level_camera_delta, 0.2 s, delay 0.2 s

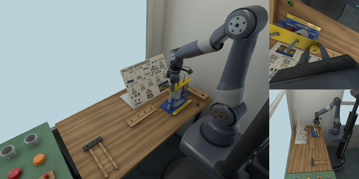R 222 574 748, -1 100 0, -17 0 -99, 37. Base. Camera 778, -2 62 79, 100 3 0

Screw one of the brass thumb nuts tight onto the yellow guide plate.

R500500499501403499499 B500500500
